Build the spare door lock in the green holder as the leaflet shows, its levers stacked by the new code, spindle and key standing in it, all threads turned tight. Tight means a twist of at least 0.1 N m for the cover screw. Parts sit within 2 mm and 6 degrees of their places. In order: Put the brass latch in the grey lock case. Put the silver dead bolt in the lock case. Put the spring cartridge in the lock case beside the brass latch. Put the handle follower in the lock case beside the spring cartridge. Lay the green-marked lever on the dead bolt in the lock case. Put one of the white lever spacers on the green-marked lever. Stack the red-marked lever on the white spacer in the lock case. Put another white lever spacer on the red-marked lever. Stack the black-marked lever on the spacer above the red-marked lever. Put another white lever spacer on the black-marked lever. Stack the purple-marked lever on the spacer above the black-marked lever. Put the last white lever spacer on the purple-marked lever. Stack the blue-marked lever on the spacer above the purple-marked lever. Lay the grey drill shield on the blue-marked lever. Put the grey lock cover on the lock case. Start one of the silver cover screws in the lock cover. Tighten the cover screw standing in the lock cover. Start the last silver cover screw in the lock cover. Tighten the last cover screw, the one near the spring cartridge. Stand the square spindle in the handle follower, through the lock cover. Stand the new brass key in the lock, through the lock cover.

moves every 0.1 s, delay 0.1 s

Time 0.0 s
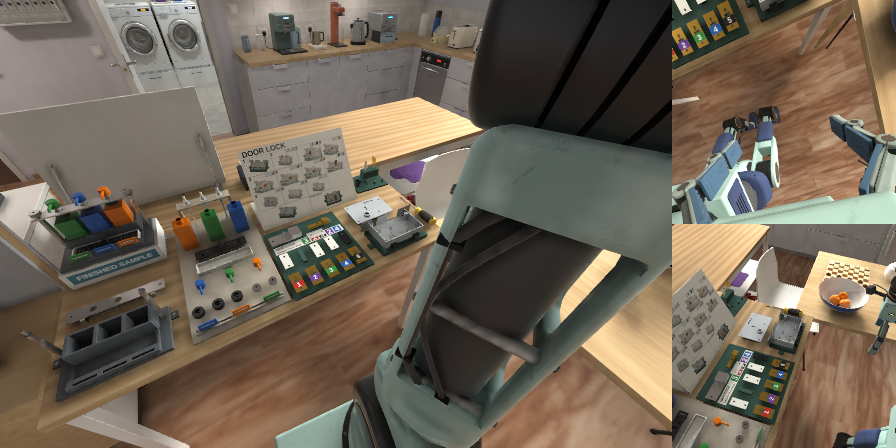C544 R568619338500600500593500537138e525502277

hold
B501499500
B502496500
B504493500
B507489500
B509485500
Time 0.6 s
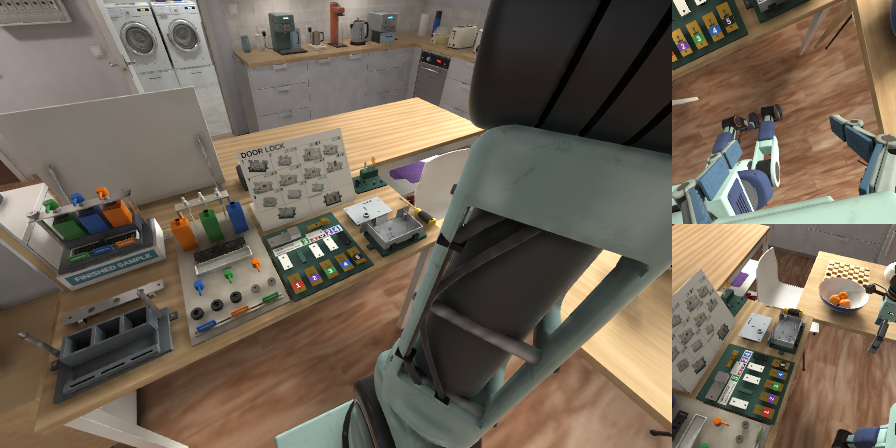C544 R568619338500600500593500537138e525502277

B511481500
B513478500
B514475500
B516473500
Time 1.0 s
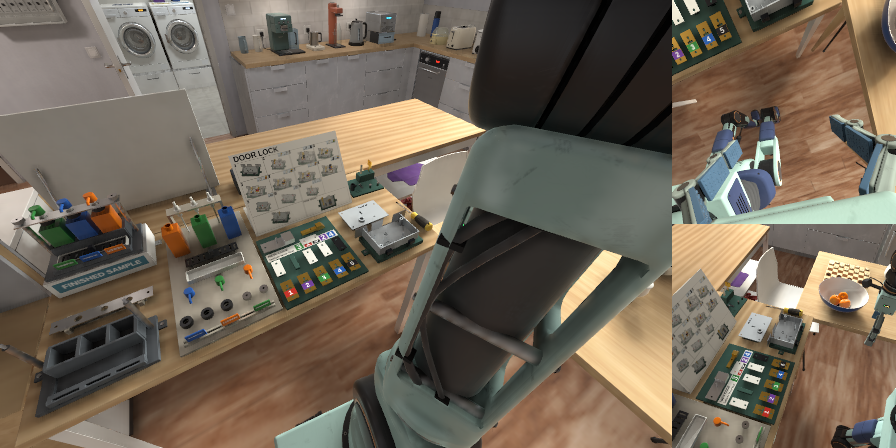C544 R568619338500600500593500537138e525502277

B517470500
B519468500
B520466500
B521464500
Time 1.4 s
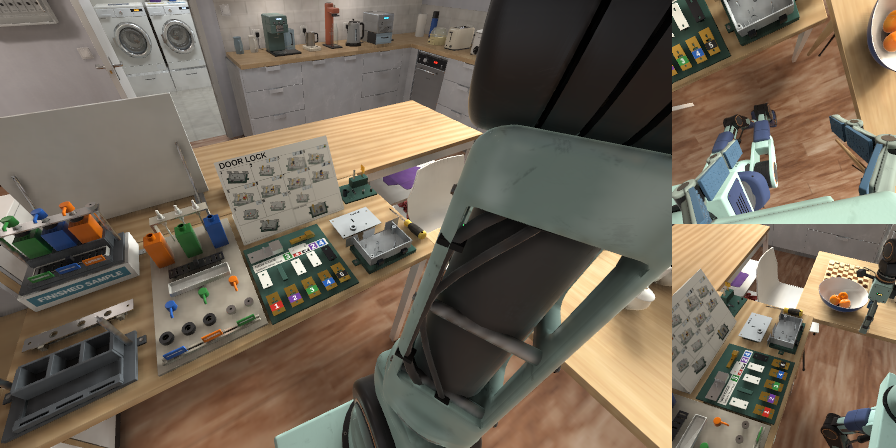C544 R568619338500600500593500537138e525502277

B522463500
B522463500
B522462500
B523460500
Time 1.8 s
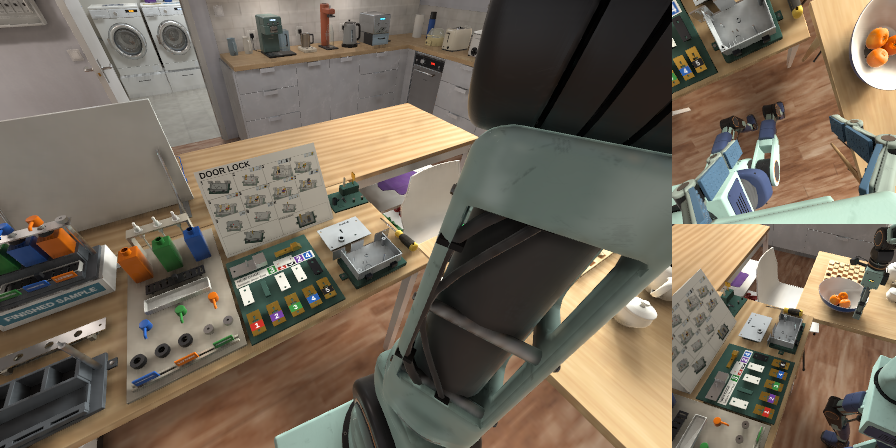C544 R568619338500600500593500537138e525502277

B522461500
B522462500
B522463500
B522464500
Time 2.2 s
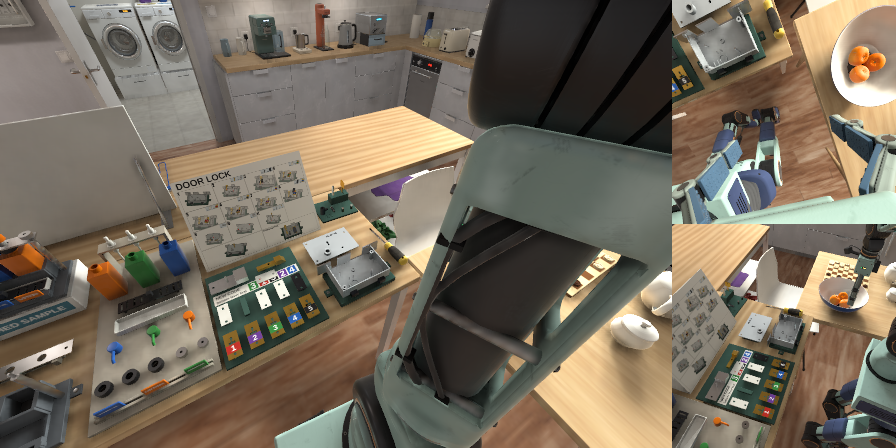C544 R568619338500600500593500537138e525502277

B520466500
B518468500
B517470500
B516473500
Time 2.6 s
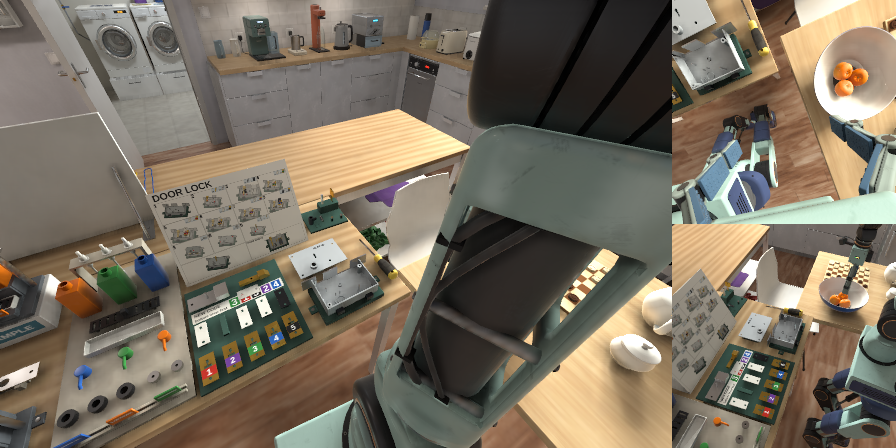C544 R568618338500600500593500537138e525502277

B514476500
B513479500
B511482500
B509485500
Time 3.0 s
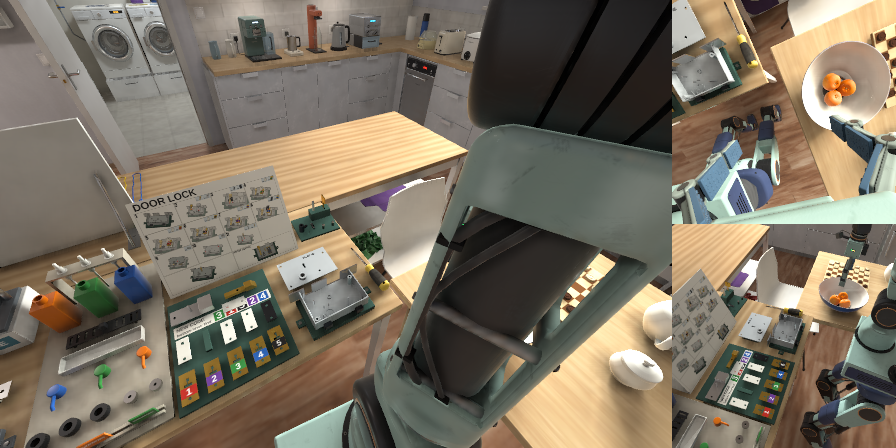C544 R568619338499600500593500537138e525502277

B506489500
B504492500
hold
hold
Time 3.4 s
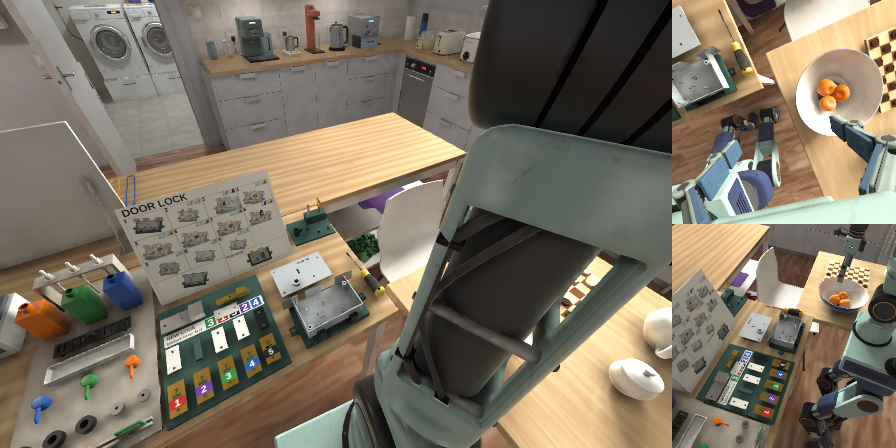C544 R568619338499600500593500537138e525502277

hold
hold
hold
hold
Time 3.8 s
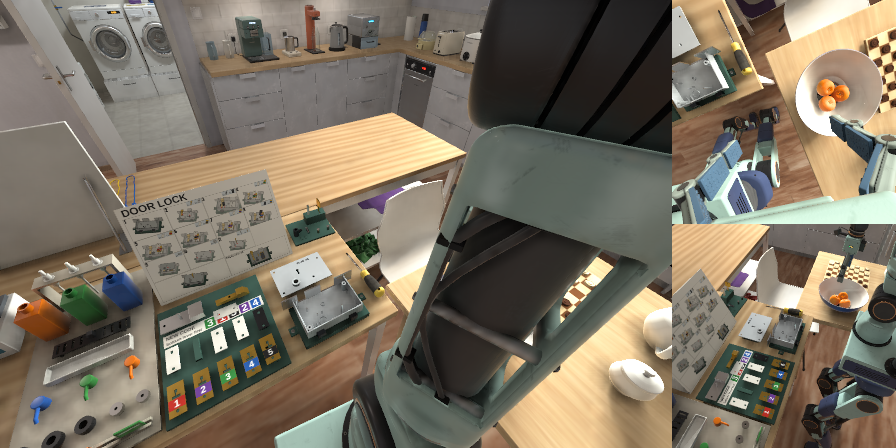C544 R568619338500600500593500537138e525502277

R500501500e499497504
Re497493509
Re496488513
Re496486515
Re496486516
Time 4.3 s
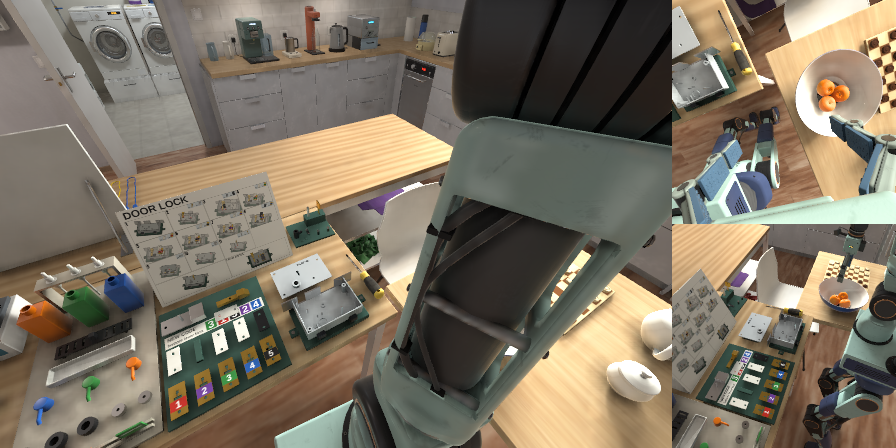C544 R568622338500600500593500537138e524502280

Re497488514
Re498490511
R500499499
hold
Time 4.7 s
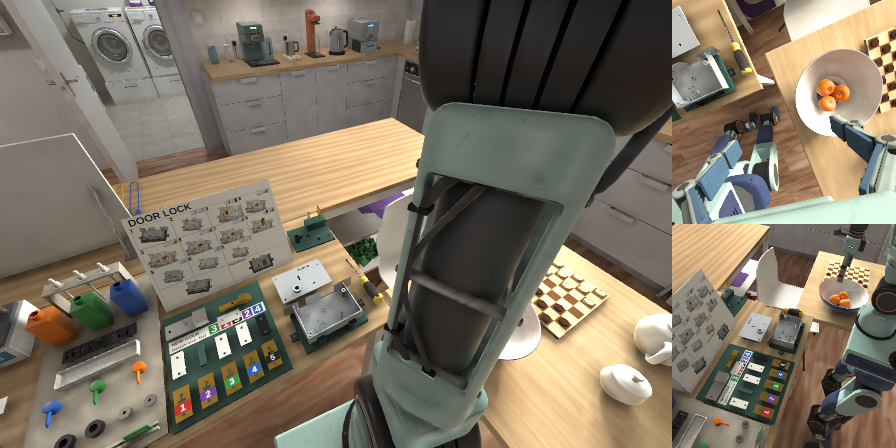C544 R568628338500600500593500537138e523503287

hold
hold
R492498502500502500460
R482496503500505500460
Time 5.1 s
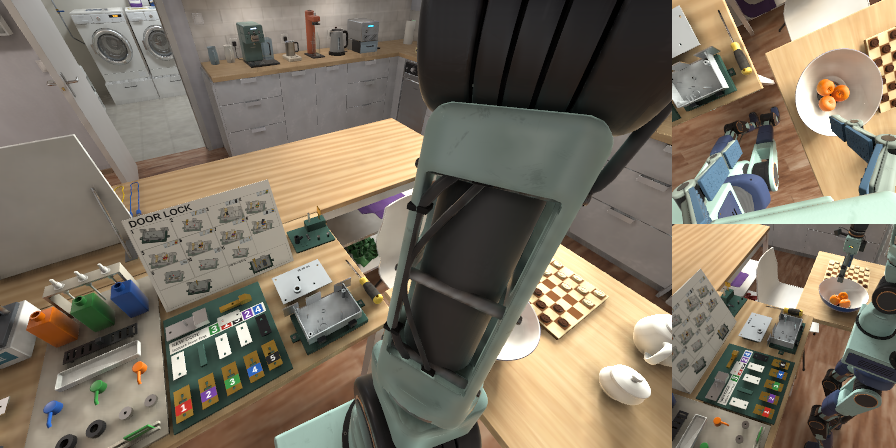C544 R568628338500600500593500537138e523503286

R469497504500509500460
R459499506500512500500
R452500507500513500500
R447499508500515501500
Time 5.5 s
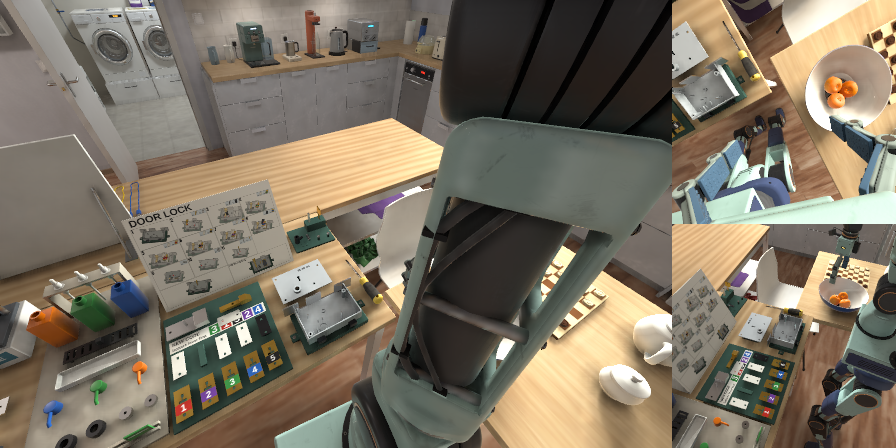C544 R556627340500600500597500525138e523502280

R446500507500515501460
R445500508500516501460
R445500508500516501460
R444500507500516501460
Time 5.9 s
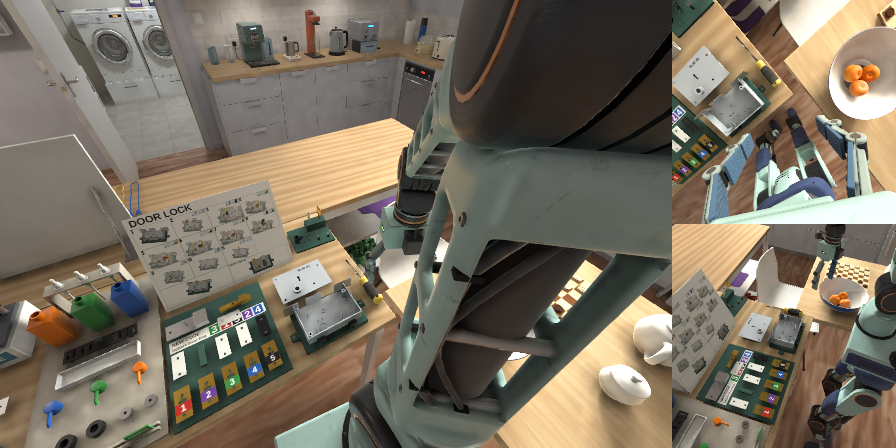C544 R533627343501600500600499503098e522502276

R445500507500516501460
R445500508500516501460
R445500508500516502472
R446500508501515502500
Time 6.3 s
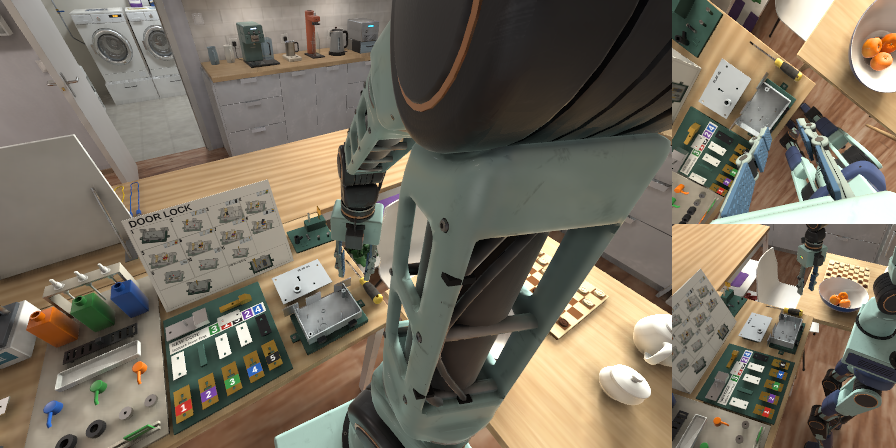C544 R509627347501600500598499479040e517502280

R445500508501516501500
R444500508500516501500
R445500508500516501500
R445500508500516501500
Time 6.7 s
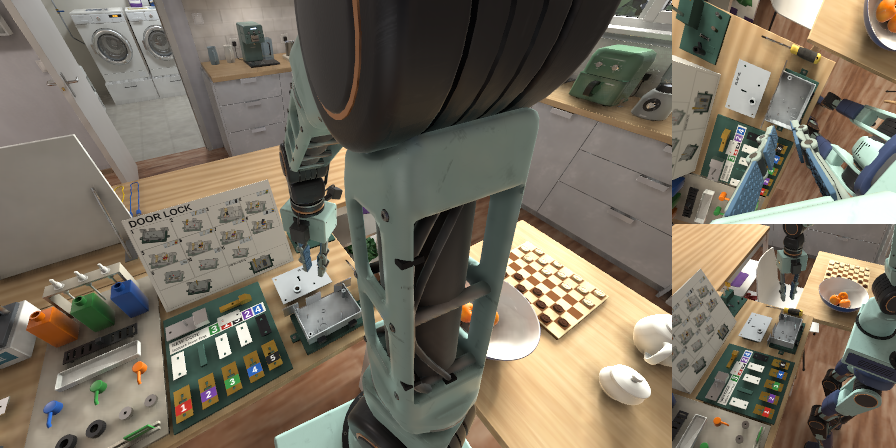C544 R485627350501600500590499457026e508504285

R446501508500515501500e468509511
R445501508500516501500
R445501508500516501500
R447500508500515501500
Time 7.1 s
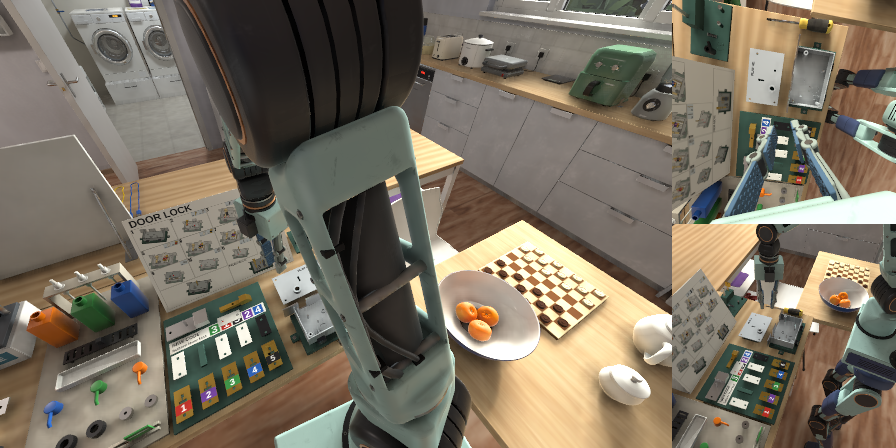C544 R461627354501600500578499437026e494508290

R447500508500515501500
R447501508501515501500
R452502507501514501500
R458503506500512501500
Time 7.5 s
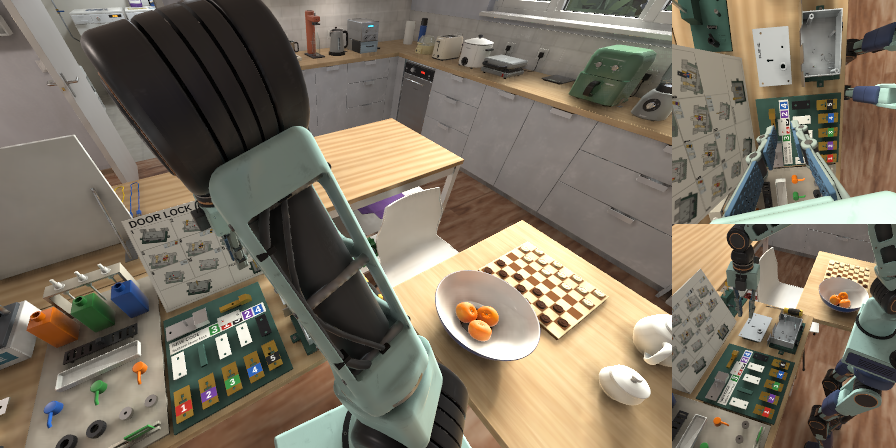C544 R438627358500600500561499421026e480515294

R469509505500509501500
R479517503500506501500
R489523501500503501500
R496526501
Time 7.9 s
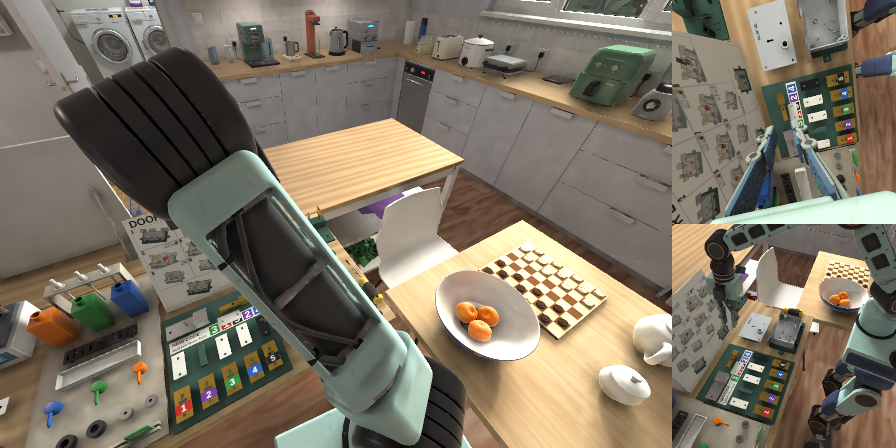C544 R424631360500600499549499413026e470523297

R500528501501501500500
R501528500
R500527499
R500527500
